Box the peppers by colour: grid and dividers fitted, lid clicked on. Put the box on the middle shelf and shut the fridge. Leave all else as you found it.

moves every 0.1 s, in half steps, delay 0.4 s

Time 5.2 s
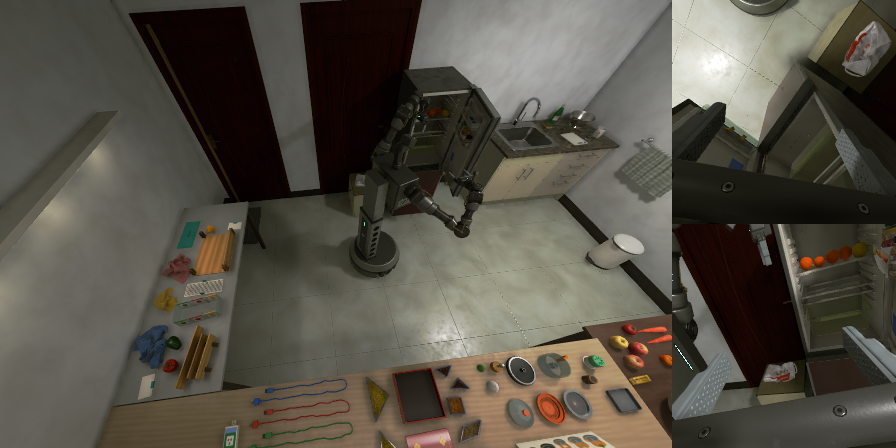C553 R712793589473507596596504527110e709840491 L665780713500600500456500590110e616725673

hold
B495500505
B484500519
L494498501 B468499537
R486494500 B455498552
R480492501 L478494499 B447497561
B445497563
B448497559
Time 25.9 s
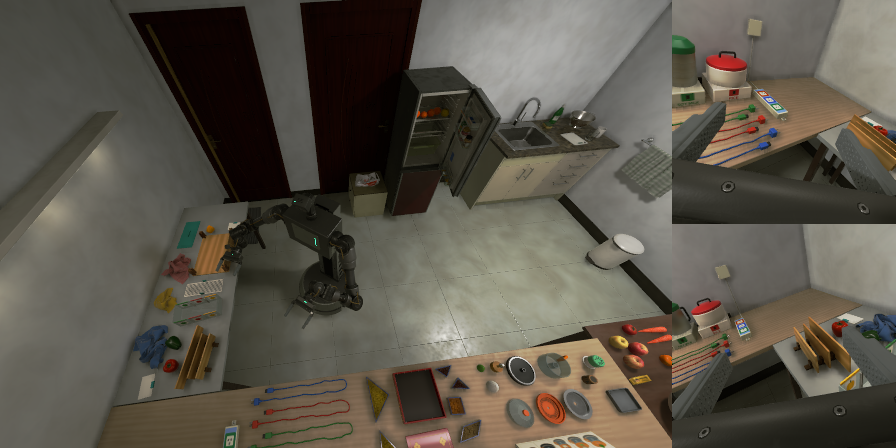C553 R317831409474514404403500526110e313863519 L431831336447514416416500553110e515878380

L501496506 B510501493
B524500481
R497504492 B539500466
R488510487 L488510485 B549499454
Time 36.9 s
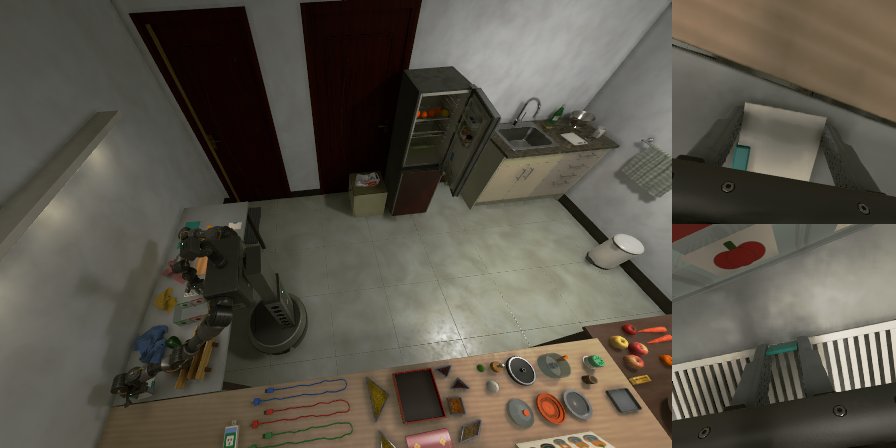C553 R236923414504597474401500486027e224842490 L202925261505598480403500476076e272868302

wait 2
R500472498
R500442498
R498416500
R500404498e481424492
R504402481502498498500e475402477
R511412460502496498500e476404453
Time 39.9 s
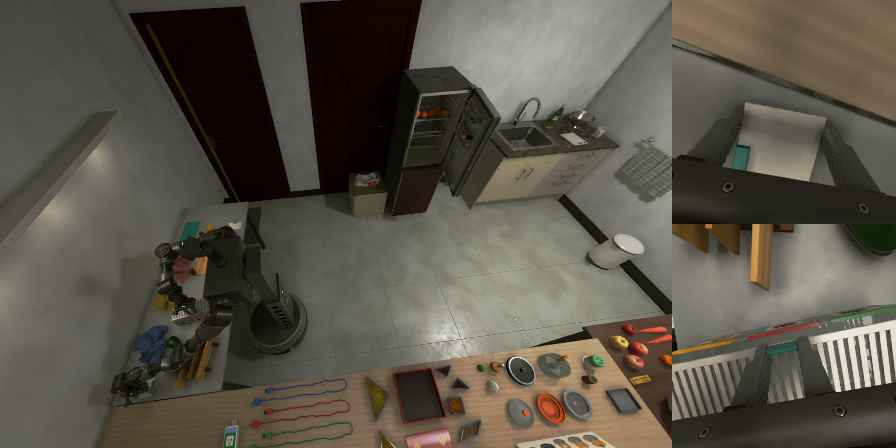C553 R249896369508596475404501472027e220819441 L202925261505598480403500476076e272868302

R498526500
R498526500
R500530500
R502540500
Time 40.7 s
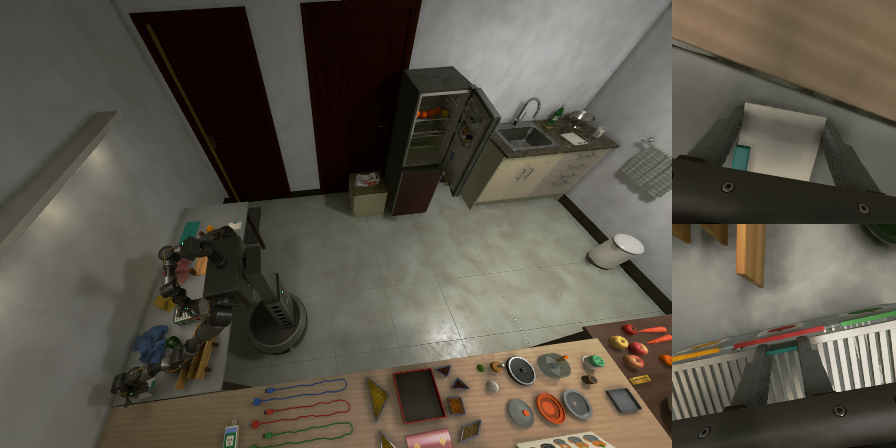C553 R248906369507597475404500473027e221827441 L202925261505598480403500476076e272868302

R500528500
R500522502
R500514500
R500506500
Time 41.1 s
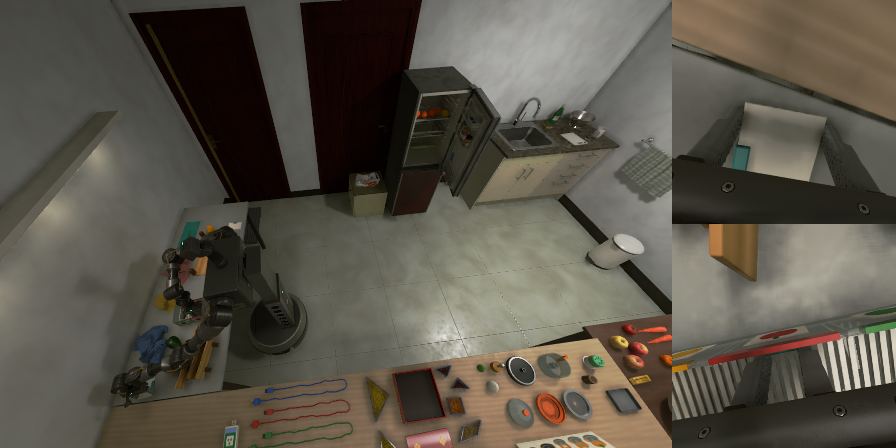C553 R248917369507597475404500473027e223834441 L202925261505598480403500476076e272868302

hold
hold
R500502500500500500514
R500500500
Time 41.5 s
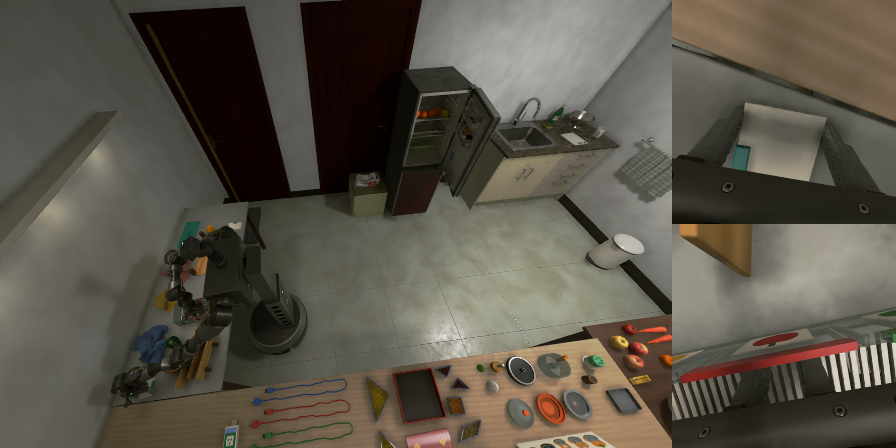C553 R249922369507597475404500473027e224838441 L202925261505598480403500476076e272868302

hold
hold
hold
hold
R500494500 L500474500
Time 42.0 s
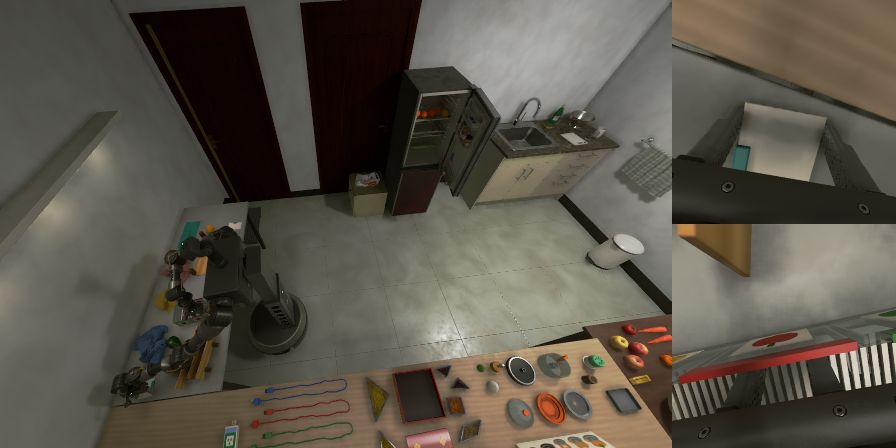C553 R248922369507597475404500473041e224838441 L202925261505598480403500476076e272868302

R500486500 L500440500
R500478500 L501410496498498502500
R502474502 L507400491496494503500
R500470502 L517418478491486509500
R500468500 L525448462486478514500
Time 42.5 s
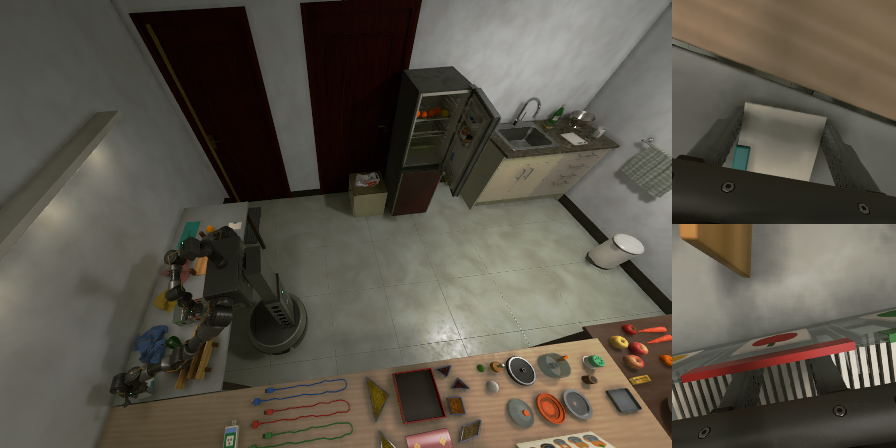C553 R248922369507597475404500473041e224837441 L202923261505598480403500476076e272868301

R500468498 L532476453484474516500
R500468498 L532486451482472518500
R500468500 L532492453482472518500
R500466502 L532492453482472518500
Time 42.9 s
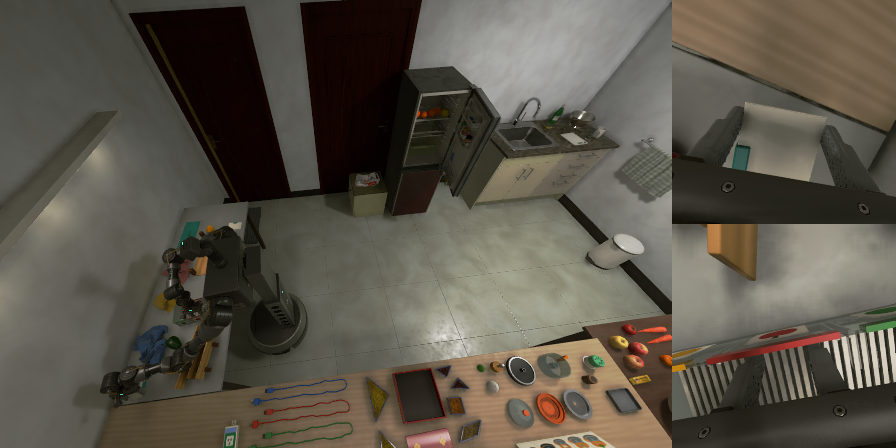C553 R248917369507597475404500473041e223834441 L204904259502597477404495472076e274868298

R500466502 L532492453482472518500
R502468500 L532490453480472519500
R500468498 L532488453481474521500
R500468500 L532488453481476521500
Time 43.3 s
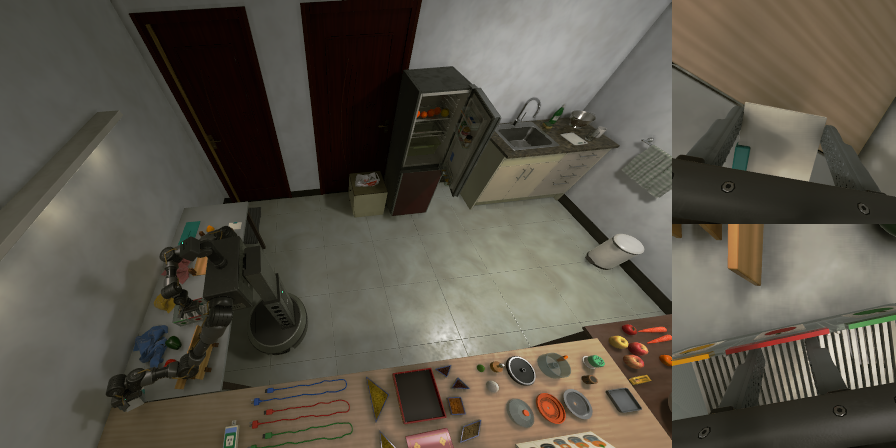C553 R248909369507597475404500473041e222829441 L212900247495593463415476453076e283873292

R500468502e496466501 L534484455481476523500
R500468502500498500495e496468503 L535480457481478523500
R505468505500494502500 L533478459481480525500
R509470509500492502500 L531476460479482527500
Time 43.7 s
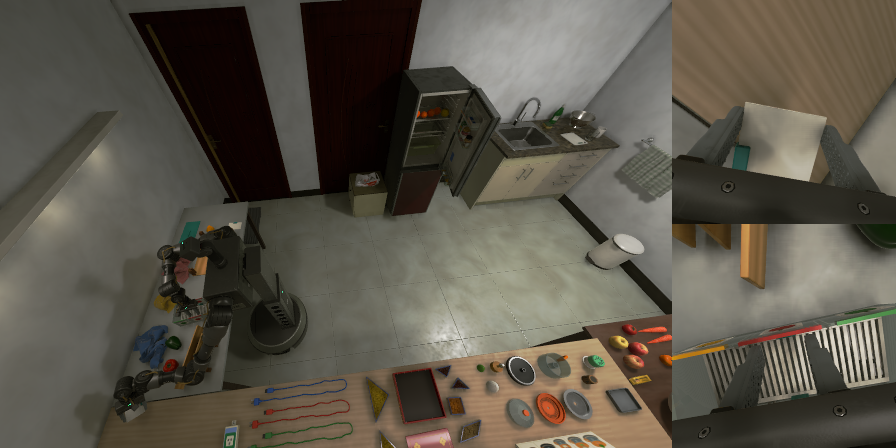C553 R248902369507597475404500473041e221824441 L219898237491585448431457442076e294875285

R511472511503490504500 L532472464478486529500
R513476510503488504500e501462496 L532468466478488529500
R514478512503486504500e499456496 L530468468480490529500
R514476512501486504500e502460498 L528466468480492529500e549464455
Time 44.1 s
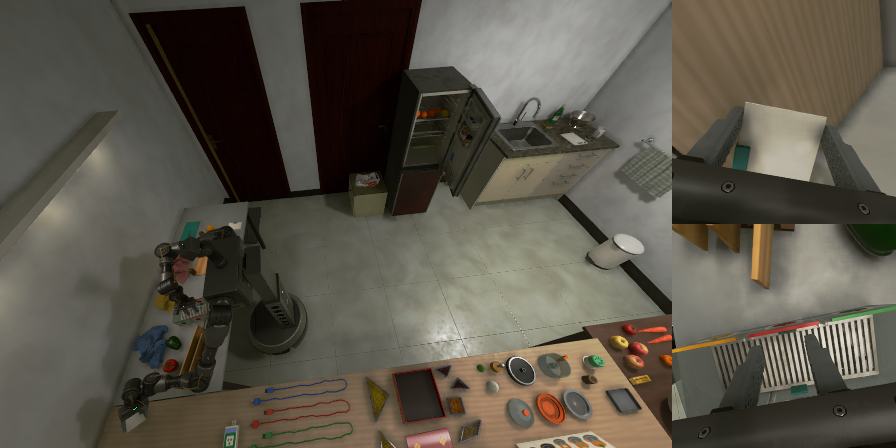C553 R249895370507597475404499471036e220818441 L226894228486574435450438440076e305875277

R512476513501488504500e502468498 L527464472478494529500e546456452
R514478512503488504500 L525462477478496531500e542448450
R511476509501486504500 L522452481480498533500
R511478509501486504500 L517450488482504533500
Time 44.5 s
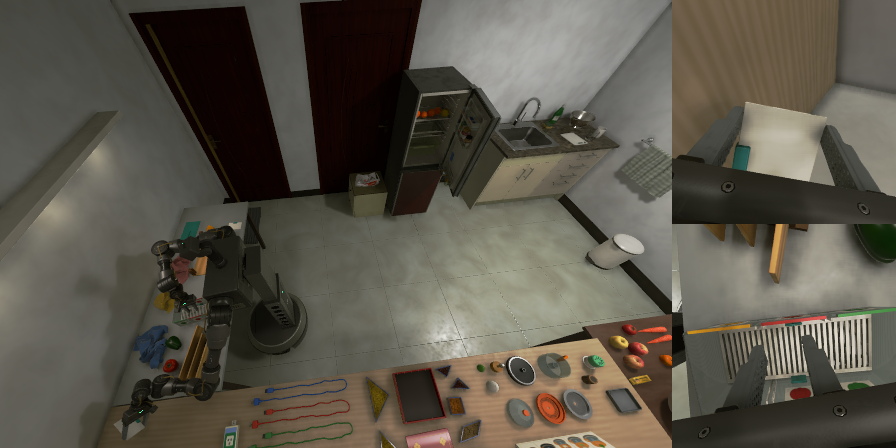C553 R252889372506597477407497462036e220810441 L232888221478559422470420448076e318870268

R511476511501488504500 L510448497484510530500
R511476509501488504500 L503446506486514530500
R511476507501486504500e506466497 L498442514488518530500
R511478507501486504500e508458497 L492442519490522530500
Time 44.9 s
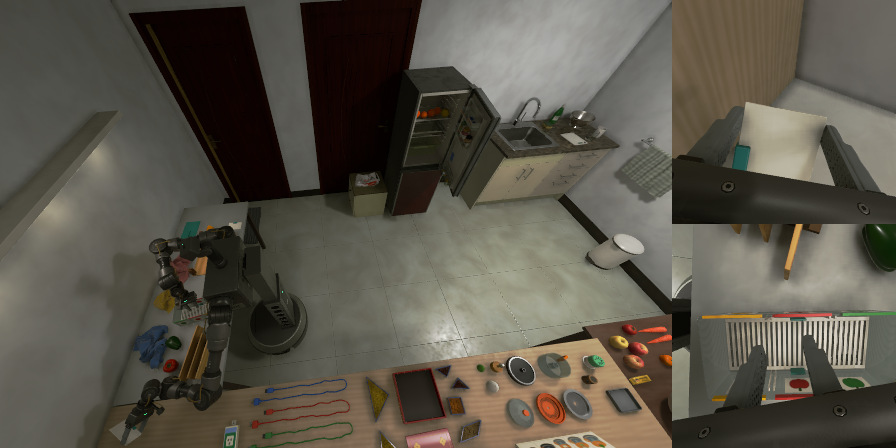C553 R254885374505597478412494453036e221804440 L237879216468540414491408461076e327859258

R511476507501488504500e509460495 L489442524491526527500
R509476505501488504500e509464495 L488444530493528527500
R509478505501486504500e509468495 L485448538497530525500
R506478503501486504500 L482454545501532520500
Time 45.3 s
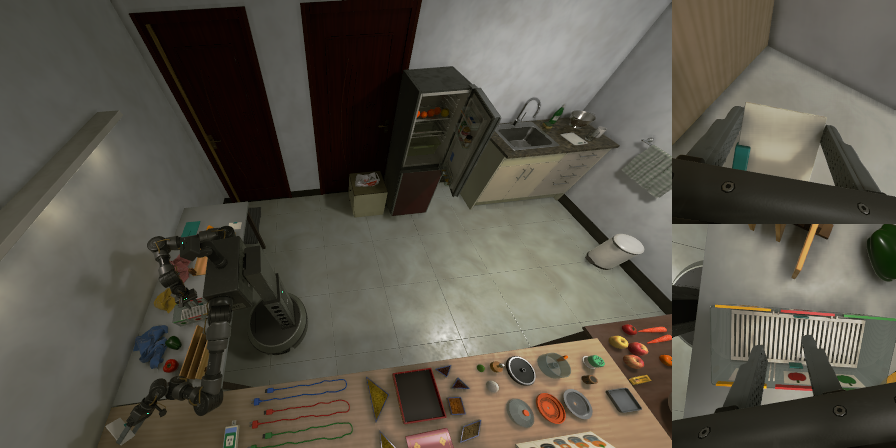C553 R256880376504598479417492445036e221799440 L238867218451522416508405470076e334851253

R506476501501488504500 L480462551504534516500
R506478501501488504500 L481472553508534511500
R504486501 L488484534507522505500
L496494513
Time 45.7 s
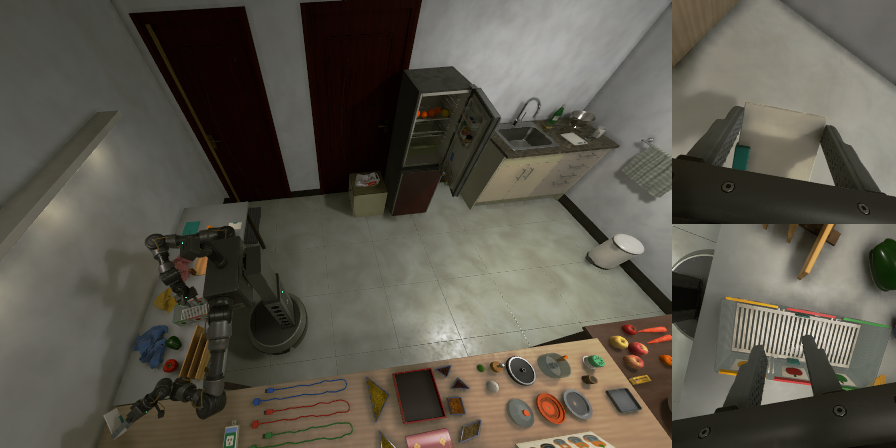C553 R258875377503598479423489437036e223791439 L235856225432508427520406471076e341843250

hold
hold
R500500500
hold
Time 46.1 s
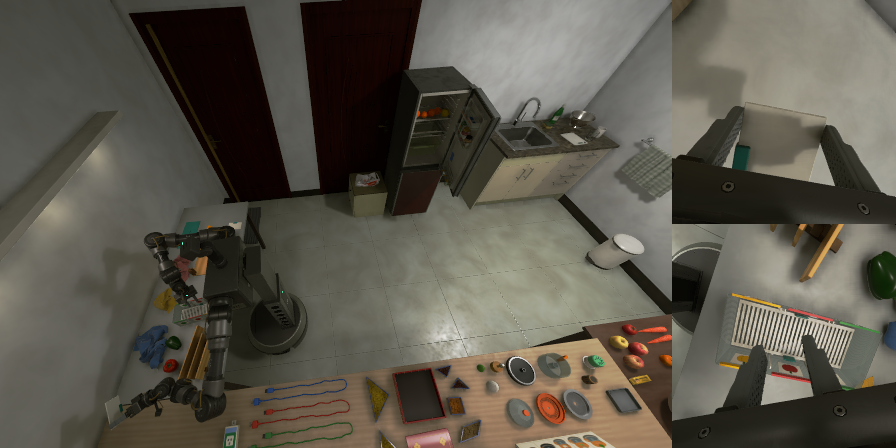C553 R259871377502598480427488432036e224787439 L232851233419506441520409463076e346833248

L500498502500500502500
hold
hold
R502498500
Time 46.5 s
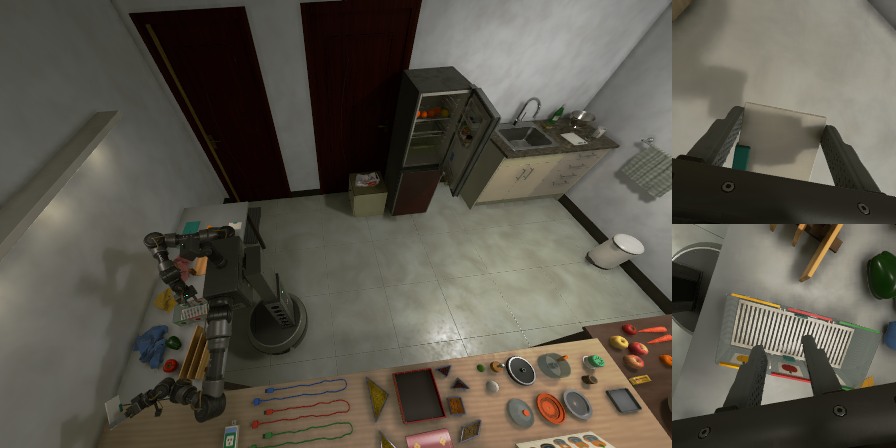C553 R259871377502598480427488432036e224787439 L231851233419506442520409463076e346832248

hold
hold
R502490500498494502500 L491494525504514501500
R504482499499488504500 L481490553512530502500
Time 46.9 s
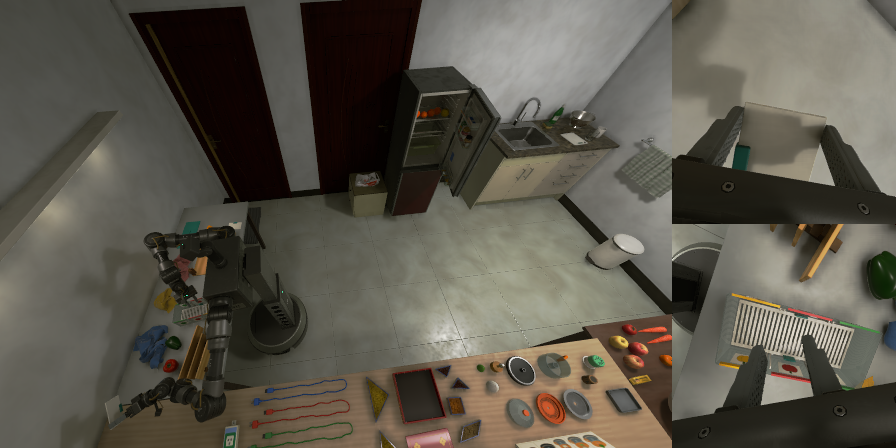C553 R259871377502598480427488432036e224787439 L231851233419505442521409463076e346833248

R506478499499486506500 L478488565516536500500
R506476497501488506500 L479488567516536500500
R503476496501488504500 L481492567516536498500
R501476492499488504500 L482496567518534498500
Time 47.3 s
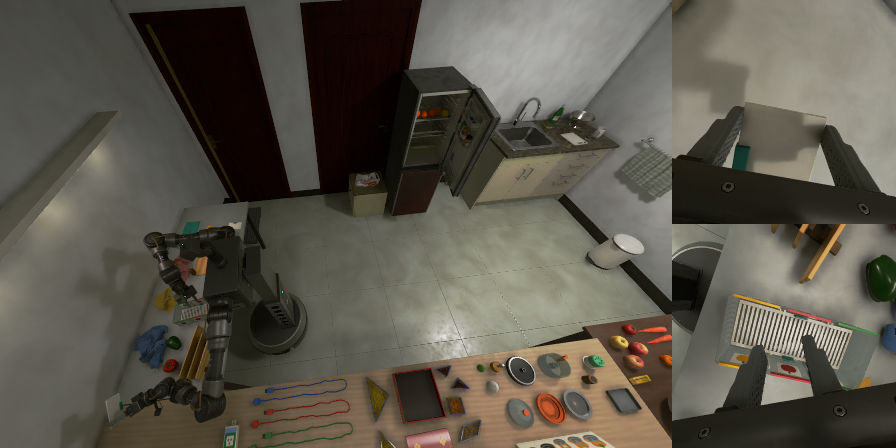C553 R260870377502598479430487430036e225786439 L230851237415506447519410460076e346831247

R501476492499486504500 L487500568519534493500
R501476492499486504500 L491502570521532491500
R501476490499488504500 L495504569523530487500
R500478488499488504500 L497510569522528485500
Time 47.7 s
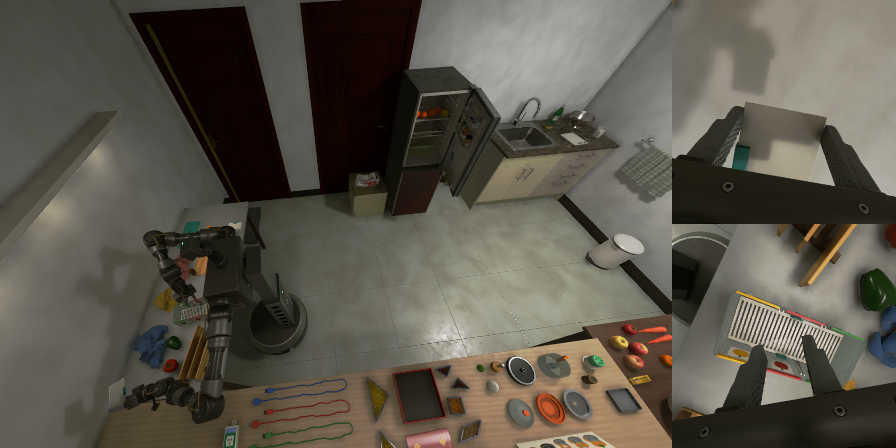C553 R261865376500598479437484424036e227781438 L225849251405511472506416446076e348823246

R500478488499486504500 L501512566522528483500
R498476486499486504500 L504518564522526481500
R498476486499488504500 L506518562521524479500
R498476486499488504500 L506518562521524477500
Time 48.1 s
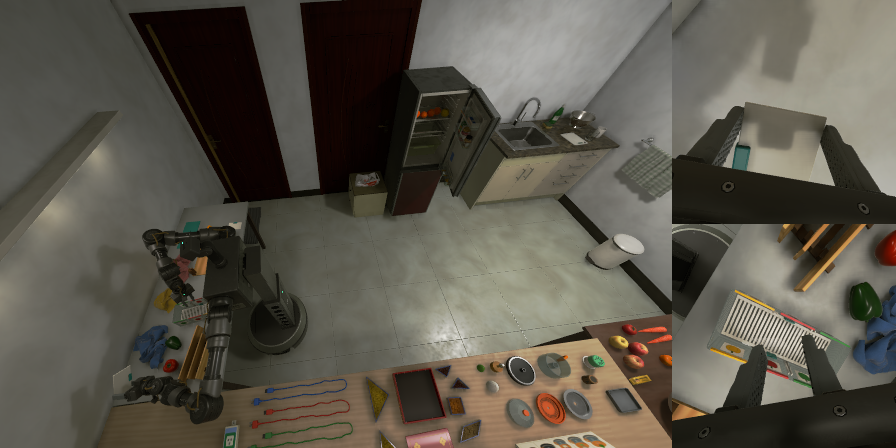C553 R261860374499598478444481419036e228777438 L223849263402519493490424435076e349819246

R498476482499488504500 L508520563521524477500
R495476480498488502500 L510518561521522477500
R495478480498486502500 L512518561519522475500
R495478480497486504500 L512518561519522475500
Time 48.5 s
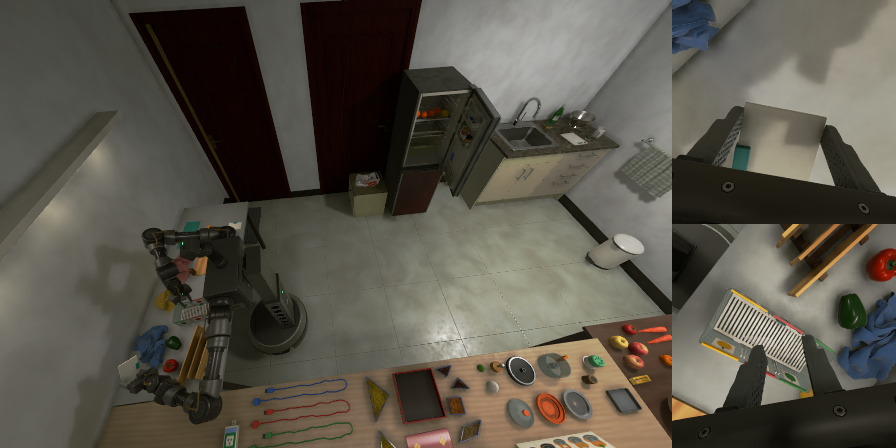C553 R261855371498597477454479414036e230774437 L224853279407533518465441428076e348819246

R495476480497488504500 L516518560521522475500
R495476480497488504500 L520516558519520473500
R495476480499486504500 L521516556516518472500
R495476478499486504500 L523516555516518470500
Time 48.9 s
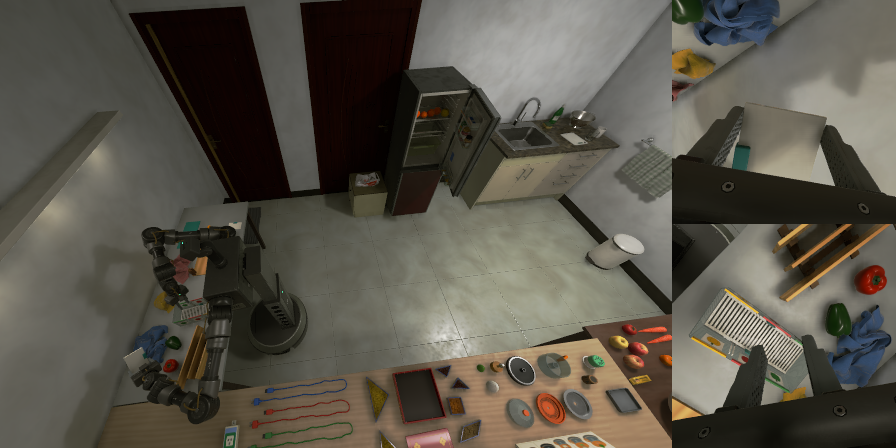C553 R260850366498597476463477410036e232771436 L226858292419544539444460428076e343824246

R493478477496488503500 L527516553516518470500
R493478477496488503500 L529516551516516470500
R493476477497488504500 L530514546514516468500e460506505
R495476476497488504500 L532512546514516466500e459508507
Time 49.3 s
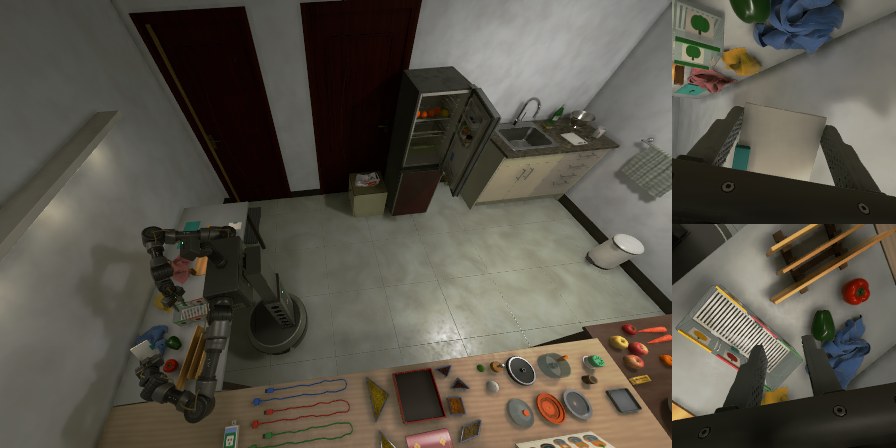C553 R259845363497596474472474408036e234768435 L230861303433551554430480432076e336830247

R495482474497488504500 L536512544512514466500
R493490475498488502500 L536514542512514466500
R495504478498492502500 L535514540510514466500
R496516482498494502500 L533510540510514466500
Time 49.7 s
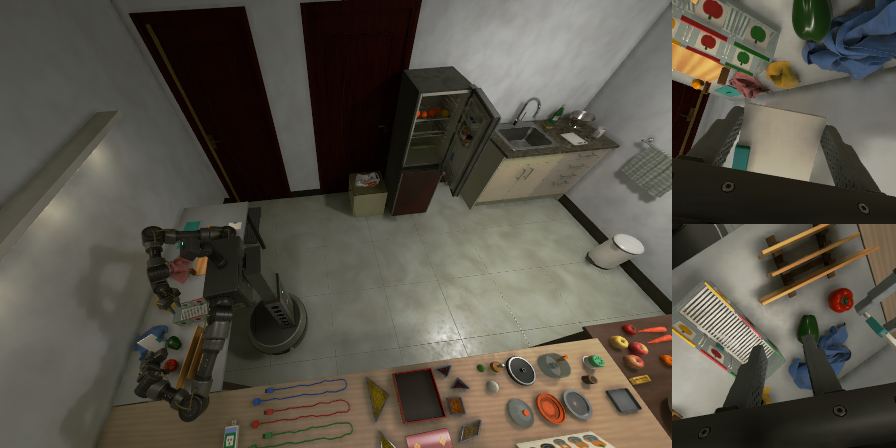C553 R257840357497596471482471406036e236765434 L236865315456558569419508441076e327833248

R498522488 L535510540510514466500
R499524492 L537510539512514466500
R499526492 L538510541512514466500e463502511
R499526492 L535508540510514466500e465496511
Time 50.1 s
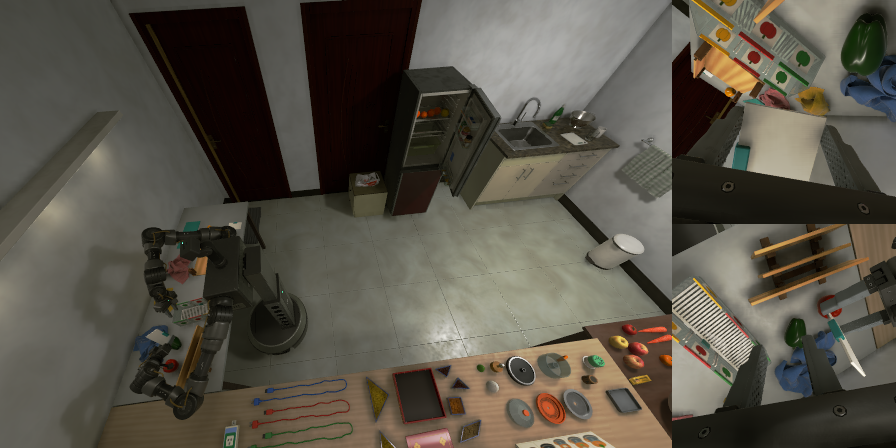C553 R256839352498595470490470405036e238765431 L244868324478560577419533451076e319836250

R501524492 L535508538510514466500e465496511
R501522494 L535508538510512466500e467502512
R499518496 L530506532509510473500e474510514
R499512496 L523504525507508479500e481506511
